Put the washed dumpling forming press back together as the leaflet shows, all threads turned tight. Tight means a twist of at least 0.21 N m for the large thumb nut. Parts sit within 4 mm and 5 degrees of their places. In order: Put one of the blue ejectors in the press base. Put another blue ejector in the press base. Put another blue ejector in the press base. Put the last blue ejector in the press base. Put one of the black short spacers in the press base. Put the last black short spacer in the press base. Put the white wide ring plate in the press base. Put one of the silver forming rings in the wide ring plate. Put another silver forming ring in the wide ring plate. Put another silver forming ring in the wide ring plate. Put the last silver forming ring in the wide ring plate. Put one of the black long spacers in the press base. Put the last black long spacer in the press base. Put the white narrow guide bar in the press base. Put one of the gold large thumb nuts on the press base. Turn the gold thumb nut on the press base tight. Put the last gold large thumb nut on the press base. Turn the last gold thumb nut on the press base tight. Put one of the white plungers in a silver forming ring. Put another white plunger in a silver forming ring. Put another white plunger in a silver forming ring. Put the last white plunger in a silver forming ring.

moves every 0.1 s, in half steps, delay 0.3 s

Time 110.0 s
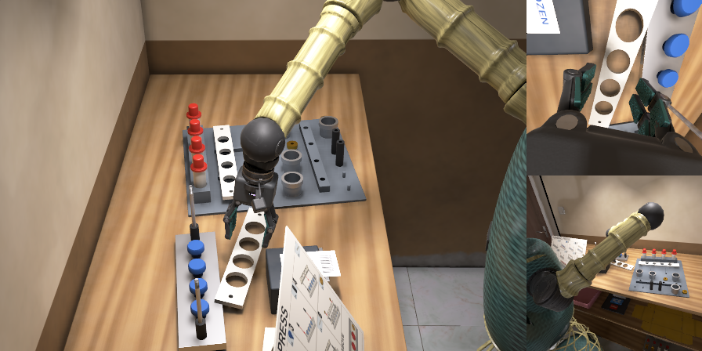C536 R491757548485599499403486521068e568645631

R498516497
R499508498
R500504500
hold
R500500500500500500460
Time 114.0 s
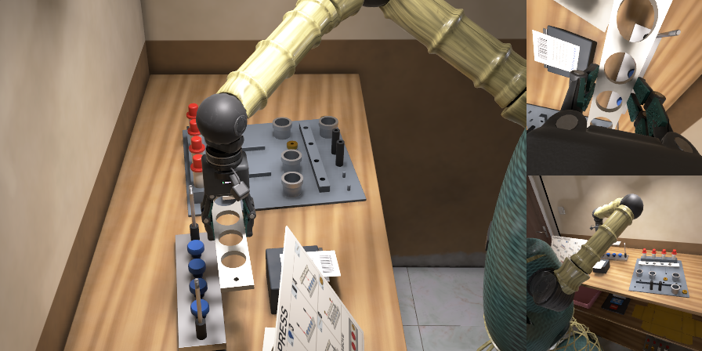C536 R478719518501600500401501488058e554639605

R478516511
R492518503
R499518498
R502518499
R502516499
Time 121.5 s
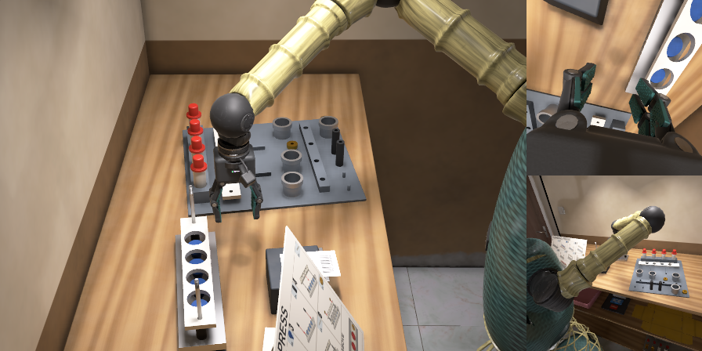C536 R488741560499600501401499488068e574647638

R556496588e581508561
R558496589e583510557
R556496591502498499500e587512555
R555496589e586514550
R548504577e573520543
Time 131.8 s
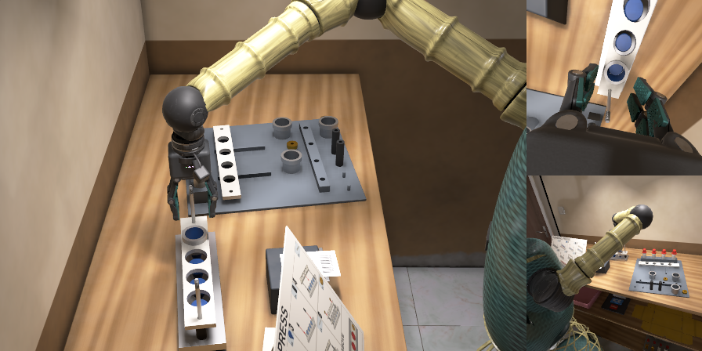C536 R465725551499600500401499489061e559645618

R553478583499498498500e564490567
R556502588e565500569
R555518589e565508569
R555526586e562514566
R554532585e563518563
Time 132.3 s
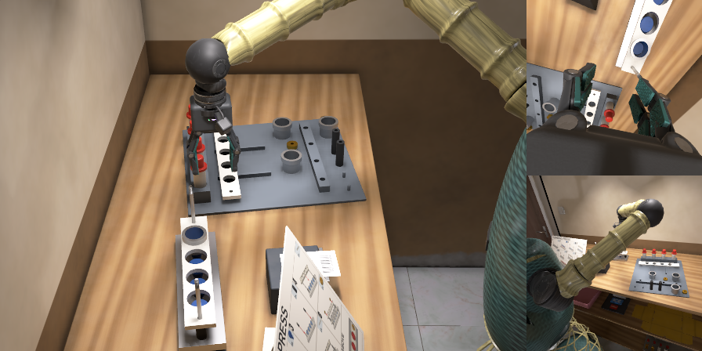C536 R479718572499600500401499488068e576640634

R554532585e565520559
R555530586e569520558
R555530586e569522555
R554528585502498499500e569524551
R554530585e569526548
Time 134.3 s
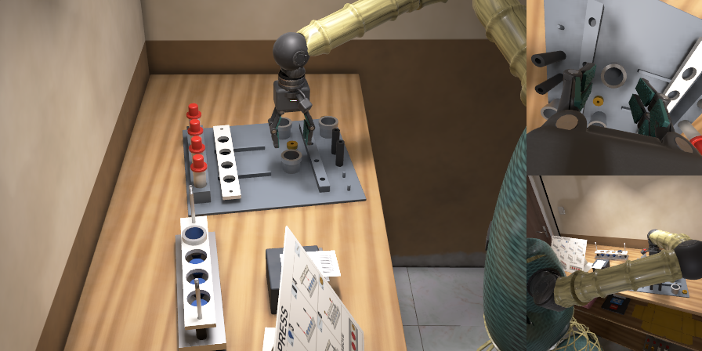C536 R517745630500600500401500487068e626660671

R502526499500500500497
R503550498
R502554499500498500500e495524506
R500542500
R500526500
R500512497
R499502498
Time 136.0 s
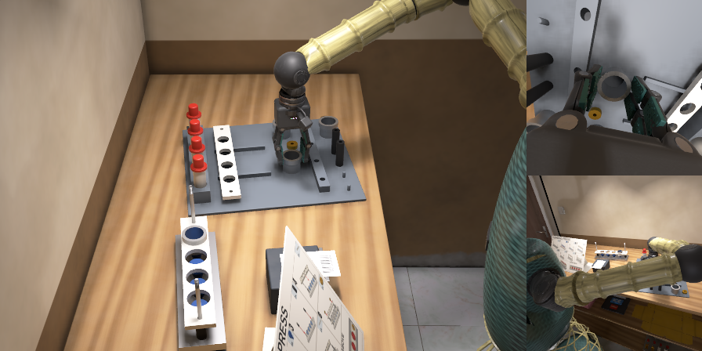C536 R518758630500600500401500486050e624664672

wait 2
R502474499
R499444496e510482497
R492420483e504470492
R484414469e489464486
R469428446e465462477
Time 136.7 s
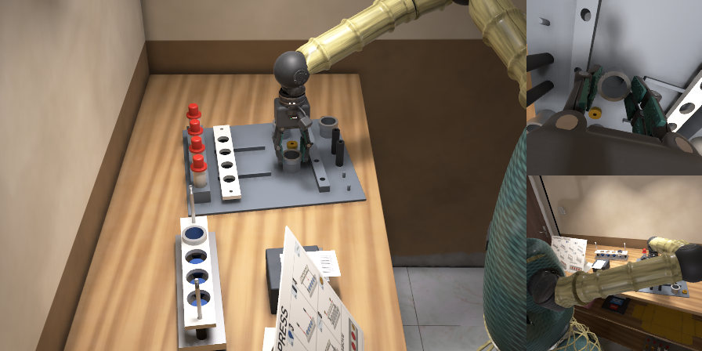C536 R517752630499600500401499486050e625662672

R459450426e440464467
R454466412502502499500e429466463
R452472411e431470462
R454474409e430472457
R452474411e431474455
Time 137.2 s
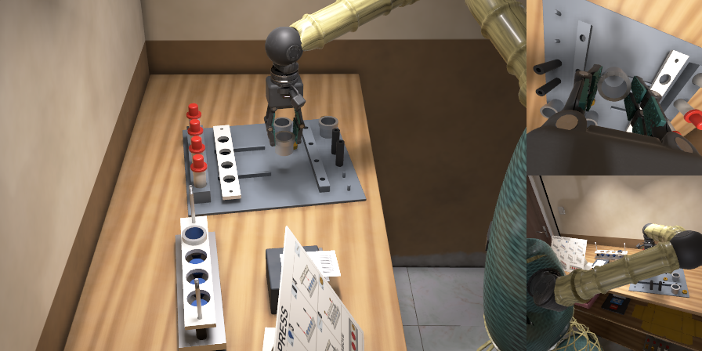C536 R509735615500600501401500487050e614652665

R452474411e431476452
R452474411e433478451
R452472411e435478447
R452474411e435480444
R452476411498502501500e438482441
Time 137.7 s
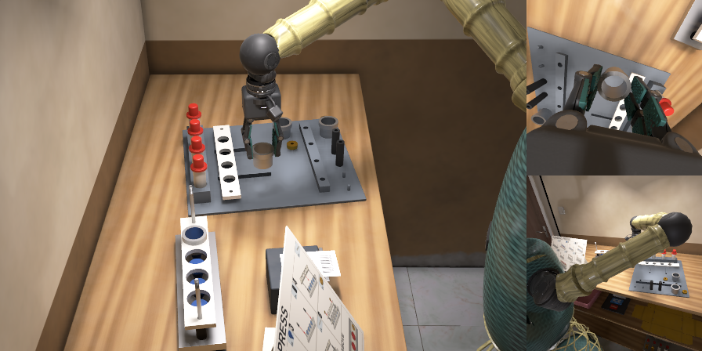C536 R497729593500600501401500487050e594645652

R452474411e439484439
R454474412e440488437
R452474411e439488433
R452478411e443490431
R452480411e443494428
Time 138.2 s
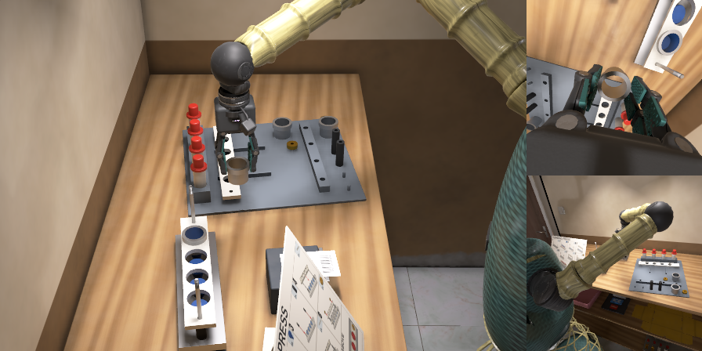C536 R482720566500600500401500488050e576640635

R452494411e442500426
R454514412500502500500e441512429
R460546427
R470570447498500501500
R484572469e470534480
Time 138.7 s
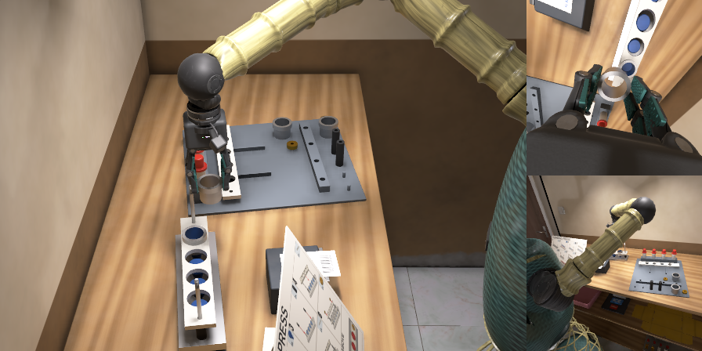C536 R470717544500600500401500488050e560640615

R494560489e482530496
R500542497e491520502
R500524500e497512502
R500510500e498506501
R502506499
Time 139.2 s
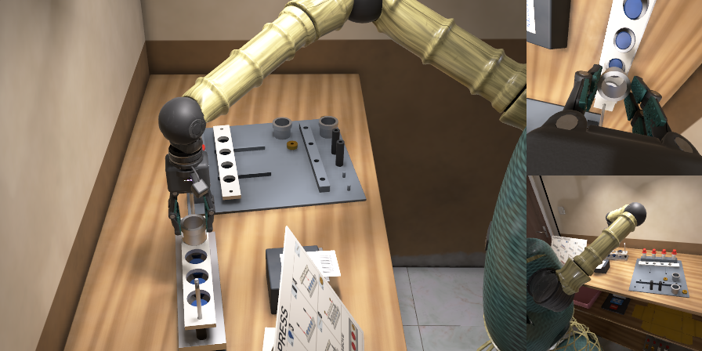C536 R464734534500600500401500489050e552647609

hold
hold
hold
R502510493
R502522486
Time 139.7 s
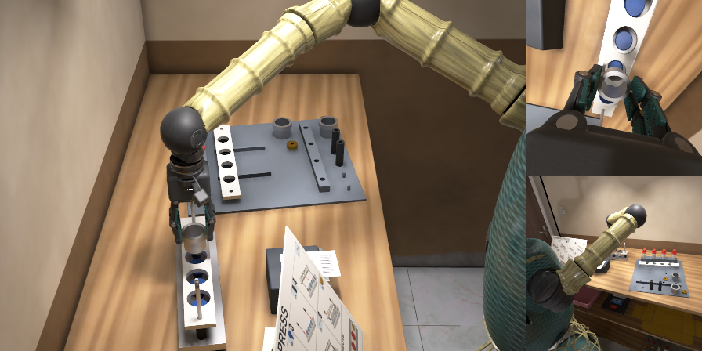C536 R464736534500600500401500489050e552648609

R502526489
R501522494
R502516499e495512504
R501514502
hold
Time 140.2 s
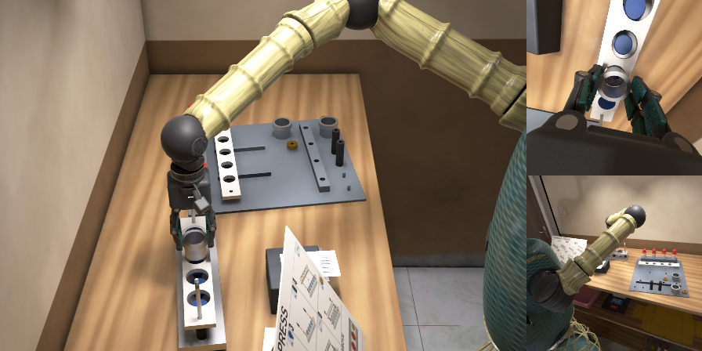C536 R464741532500600500401500489050e550650607

R500502500
hold
hold
R500510500
R502520499
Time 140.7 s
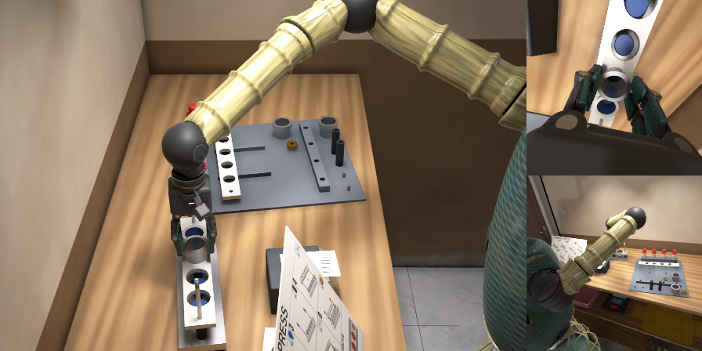C536 R464743532500600500401500489050e550651608

R502524499
R499520498
R499514498
R500512500e497512502
hold
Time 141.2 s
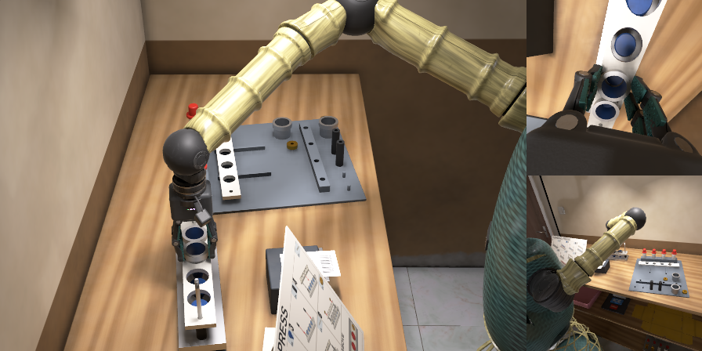C536 R464748532500600500401500489050e549653607

hold
hold
R502506499500500500511
hold
R500504500
hold
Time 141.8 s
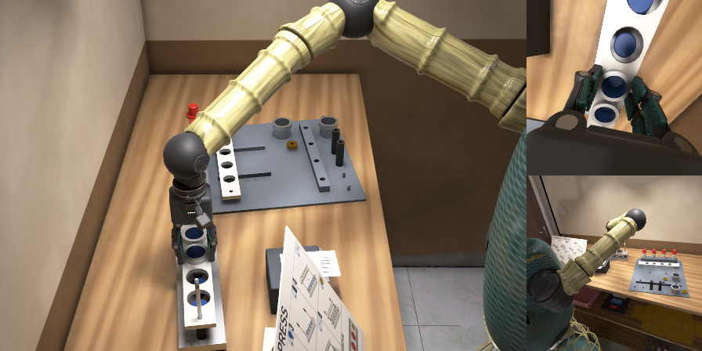C536 R464749532500600500401500489052e548654608

R500484500
R500458500
R501430502e514468502
R504408505e520462507
R507402520e527458512
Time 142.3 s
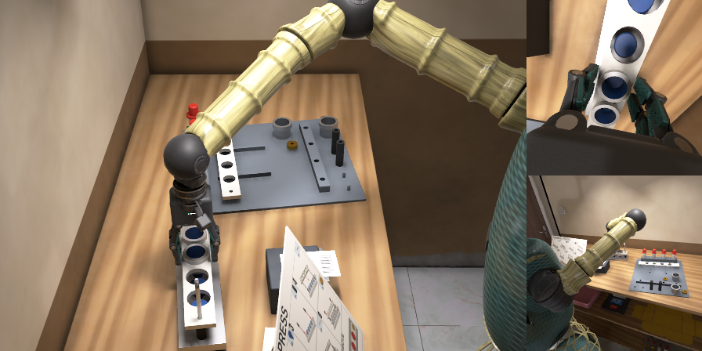C536 R464748532500600500401500489061e549652607

R511404534e534456522
R517416550502500499507e541462534
R523432570e549470548
R530456585e553482560
R532478596e555494569
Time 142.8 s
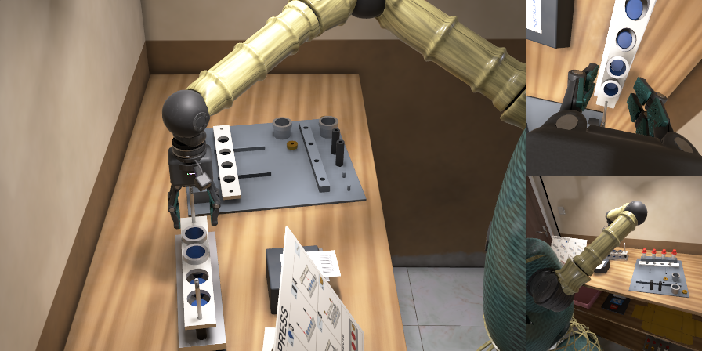C536 R467721539499600500401499489061e558641613

R535498599e555502569
R535510599e555508569
R534516597e552514566
R531520597500498500500e553516563
R532522599e556518561
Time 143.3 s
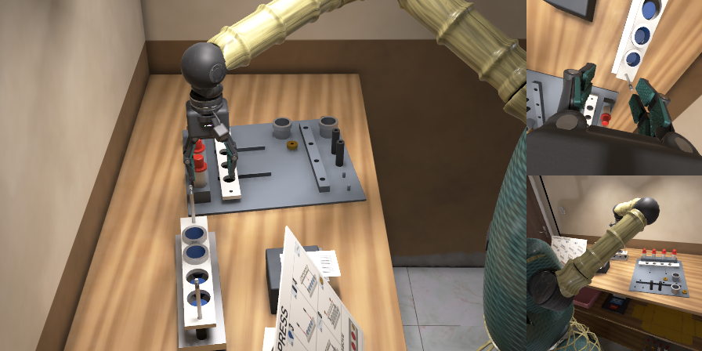C536 R476716565500600500401500489068e573639631

R534522597e555518556
R535522596e557520555
R532520596e556520551
R534520597e556522548
R534520597e558522547
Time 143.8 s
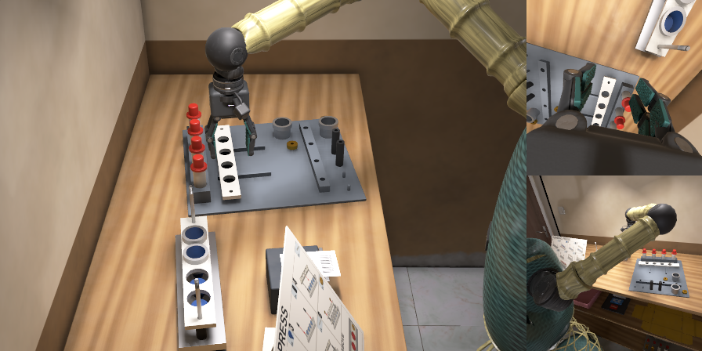C536 R484721589499600500401499488068e589644648

R534520597e557522542
R534520597e555524539
R534520597e556526538
R532520596e554526535
R532522599e554526532
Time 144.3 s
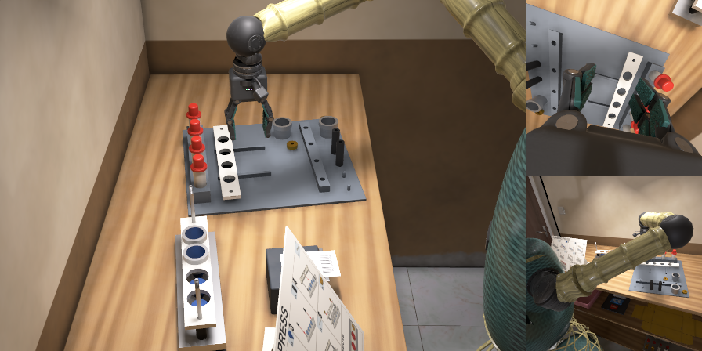C536 R495728618500600500401500488068e605651661

R534520597e552524529
R532518596500498500500e552522526
R534520597e548524524
R534522597e547526522
R533520593e544524519
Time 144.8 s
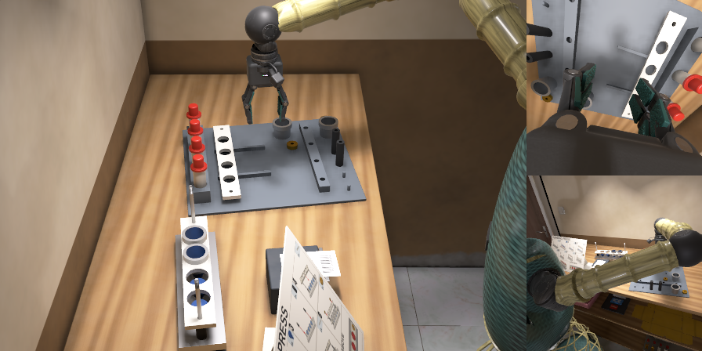C536 R504734645500600499401500487068e620658669

R528524579e534524515
R521532557e521522512
R511534534e510516507
R505526514e502510503
R501516502
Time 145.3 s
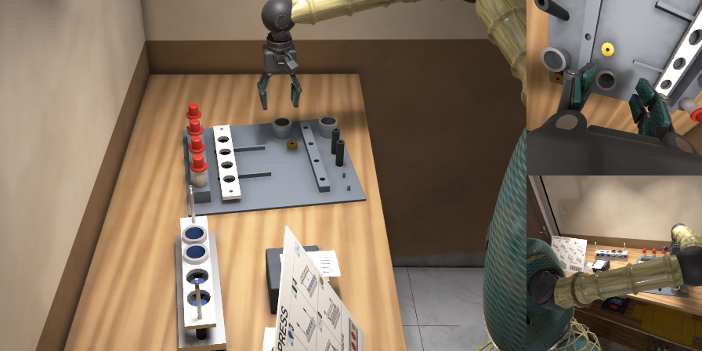C536 R512740667500600499401500487068e630665674

R499506498
R499502498
R500502497
R500500497
hold
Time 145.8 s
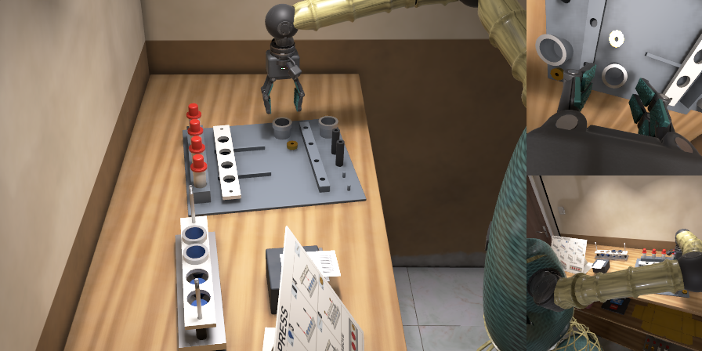C536 R513745670500600500401500487068e631666674

hold
hold
hold
R500498497
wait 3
R499524498502500499497
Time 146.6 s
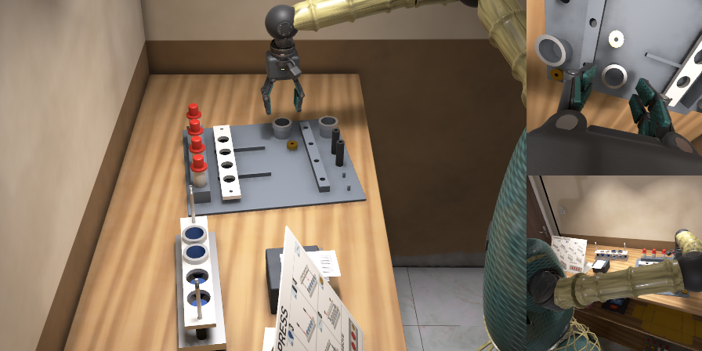C536 R513745670500600500401500487068e631666674

R499550498
R499554498
R500542500e498520504
R502526499
R500512497
hold
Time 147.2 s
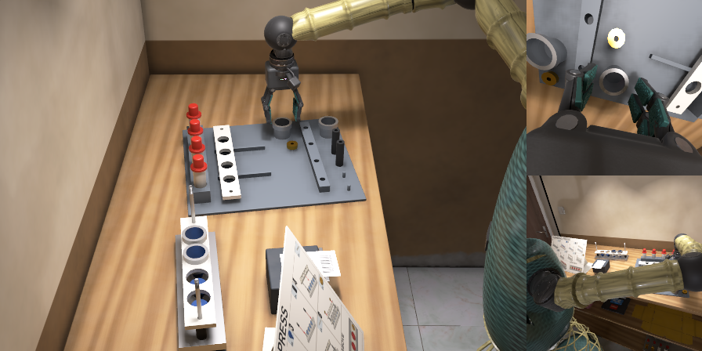C536 R513755670501600500401501487065e628669675

hold
R500498500501500502460
R500500500500500500460
R500500500500500500460
R500500497500500500490
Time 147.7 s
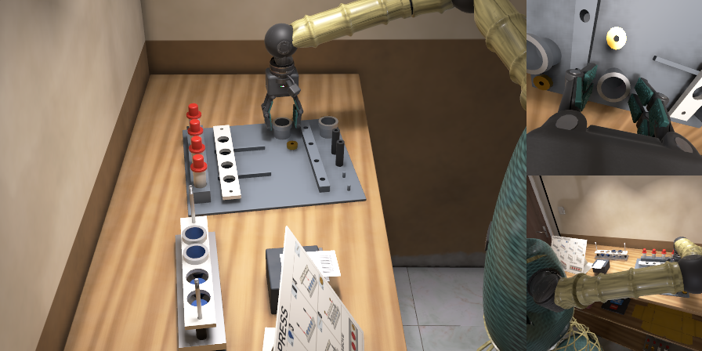C536 R513757670500600500401500487064e629670675

R500500497500500500490
R499500498500500500490
hold
hold
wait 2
R500470500
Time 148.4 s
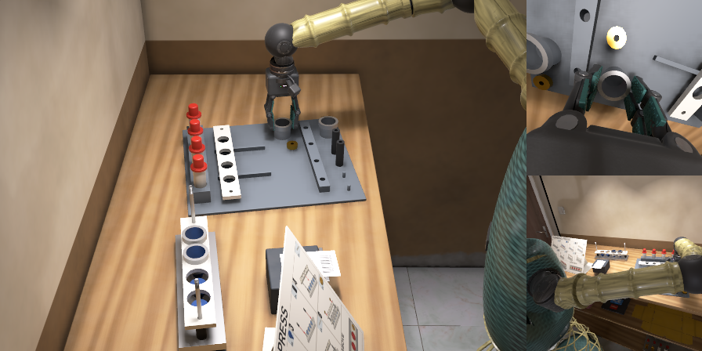C536 R513757670500600500401500487049e628670675

R499440496
R495416476e504472495
R488412454e496468491
R479432428e479466486
R473458408e461472482
R469472396e454474479
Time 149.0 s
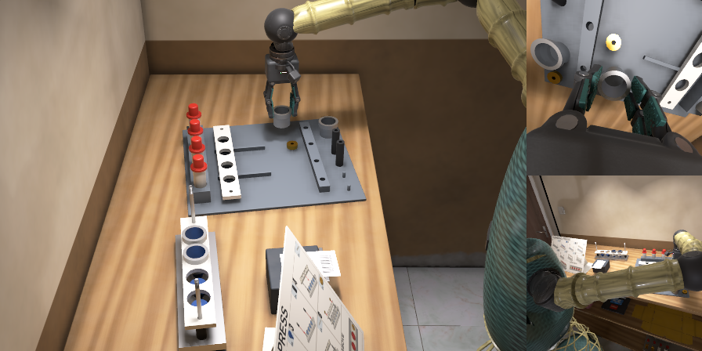C536 R511740664499600500401500487049e629664674

R468478394e450476477
R468480394e448474474
R468480394e445472471
R470480395e447474470
R470480395e445476467
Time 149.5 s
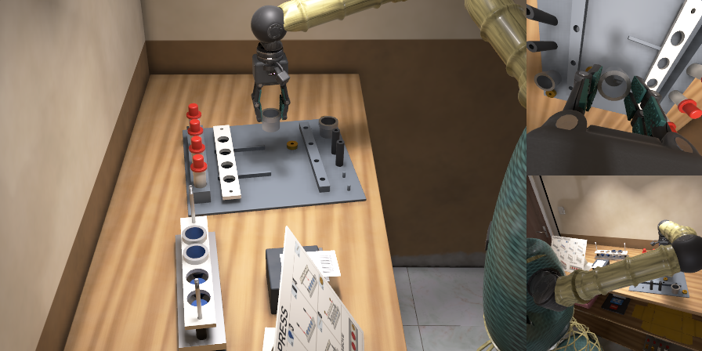C536 R502733636500600501401500487049e617656668

R469480396e442476463
R468480394e440476460
R469482396e440476457
R470480395e439476453
R470480395498502501500e440478450
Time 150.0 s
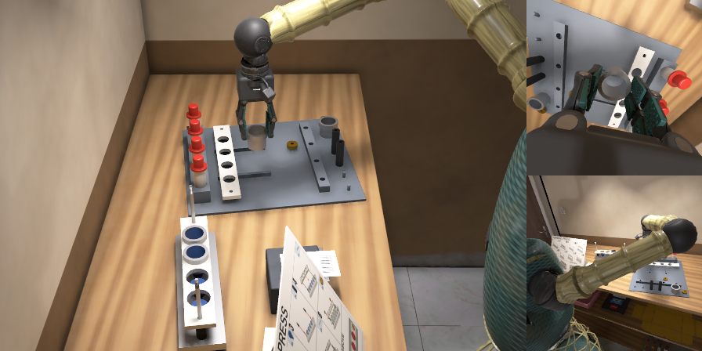C536 R493728607500600501401500487049e601649658

R469480396e440480447
R469480396e441480445
R469480396e441482442
R469480396e440482437
R469480396500500500500e442484436
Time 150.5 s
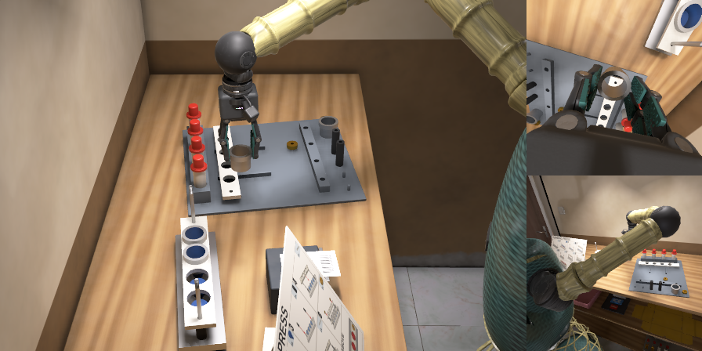C536 R484722579500600500401500488049e584643644

R469480396e444486432
R470482395e447488430
R469480396e448490429
R470482397498502501500e449490426
R470494395e449496423
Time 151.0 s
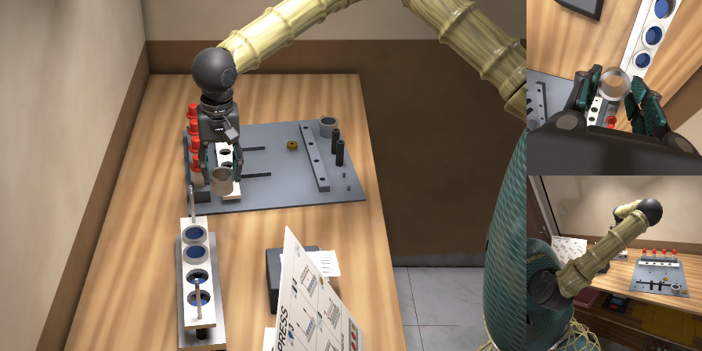C536 R476717553500600501401500488049e568639625

R470512397e449506423
R474542412e451522435
R480568430e456532448
R487578457e466534468
R493570480e478532487
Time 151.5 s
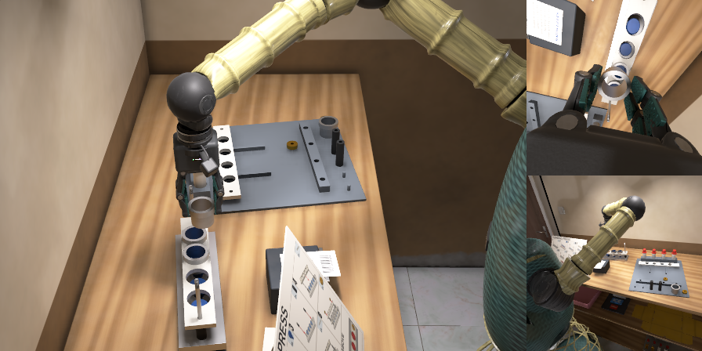C536 R467721524500600500401500489049e554639605

R498550494e486524498
R500528500
R501514502
R503508500
hold
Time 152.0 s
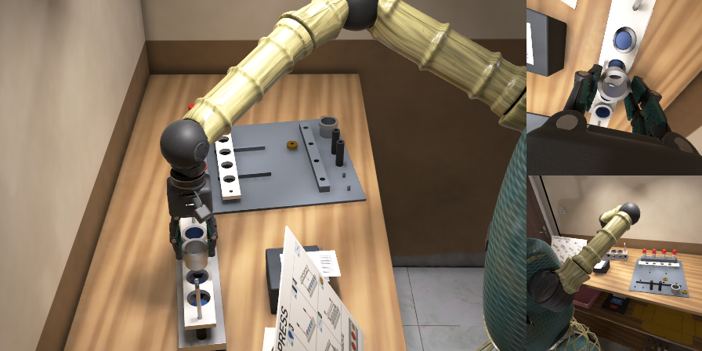C536 R465735519500600500401500489049e548646600

R500500500
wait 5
R501500502
hold
hold
hold
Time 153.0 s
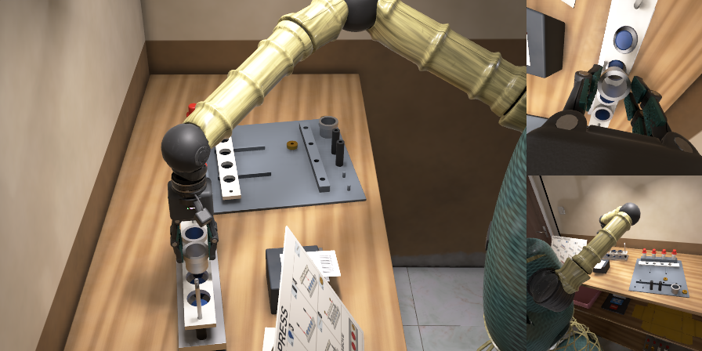C536 R466736519499600500401500489049e548647600

R498510491
R499522486499500498500
R500524487
R501518494e493514498
R502514499e496512501
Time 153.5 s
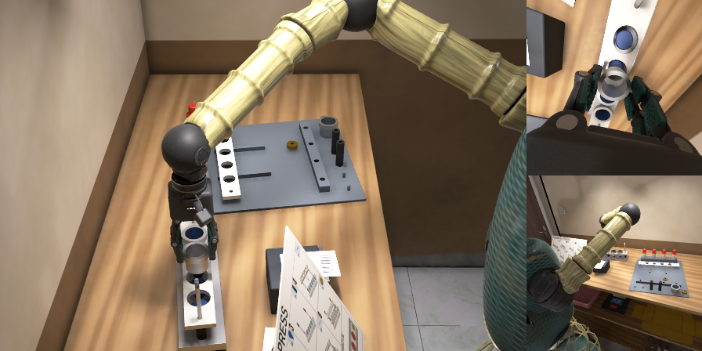C536 R466738518500600500401500489049e547648599

R500514500e497506500
Re497504500
hold
hold
R502510499
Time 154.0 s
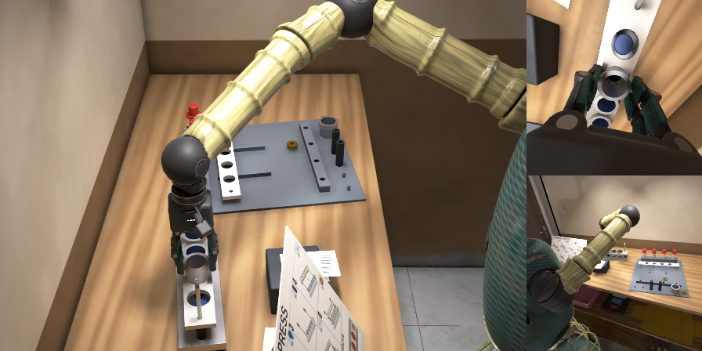C536 R465742517500600499401500489049e546650599

R502520499
R500524500
R500518500
R501514502e496512501
R501512502e496510501
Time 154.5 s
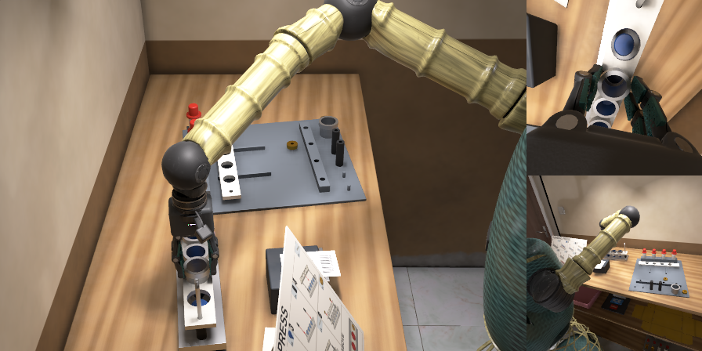C536 R465746517500600500401500489049e545651598

R500508500e497506500
Re499502498
hold
hold
R500502500502500499511
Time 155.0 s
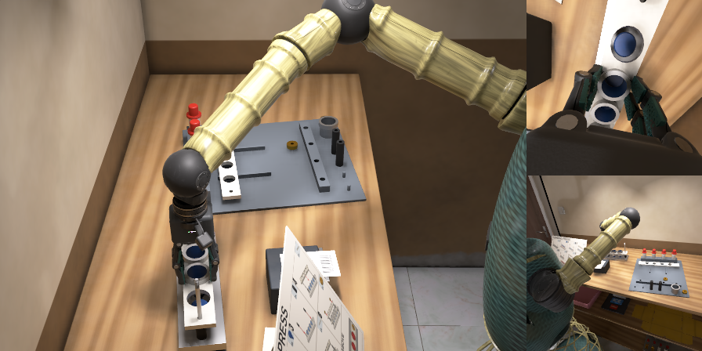C536 R465749517500600500401500489049e544653598

hold
R500502500500500500500
hold
R500494500
R500470500
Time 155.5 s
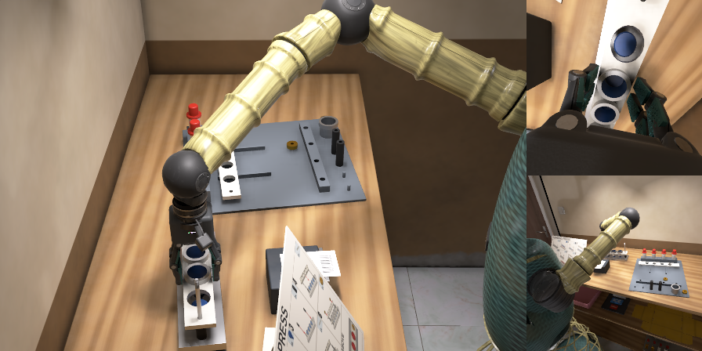C536 R465749517501600500401501489061e544653598

R504448505500500500507e514474509
R521452537e526476538
R536470571e542476566
R544486592e552482581
R548494597e554488585
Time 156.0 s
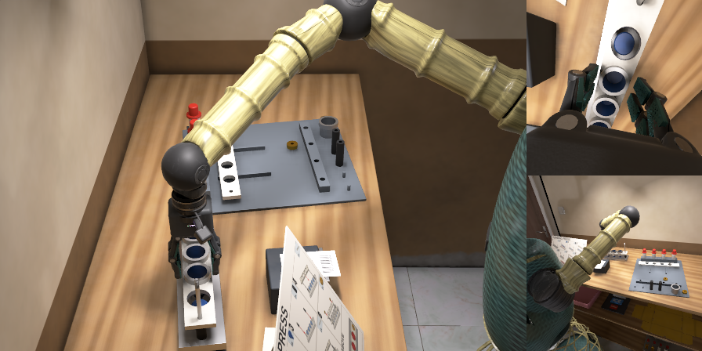C536 R466742519500600500401500489066e548649602

R548500597e557492582
R548500597e560492580
R549498598e564496577
R549498598502498499500e565500576
R548502597e567502572
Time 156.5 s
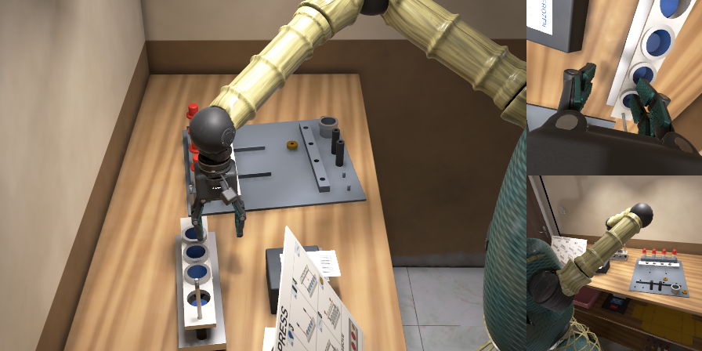C536 R480739546500600500401500489068e563645624

R548500597e572500569
R548498597e575502566
R549498598e577506565
R548500597e577510562
R548500597e579512558
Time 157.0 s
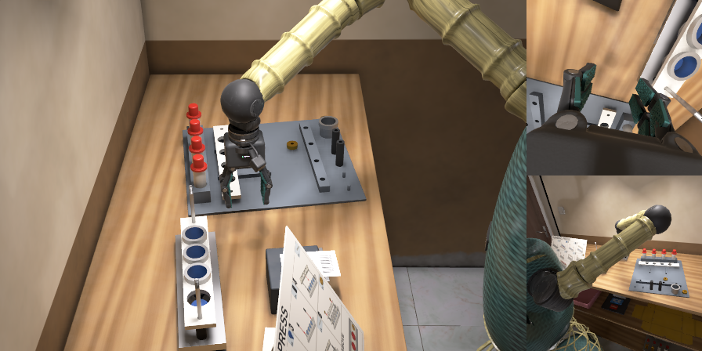C536 R493739570500600500401500488068e583645644

R548500597e581514554
R548498597e584514552
R548498597e583516547
R548498597e584520544
R548500597e584524542
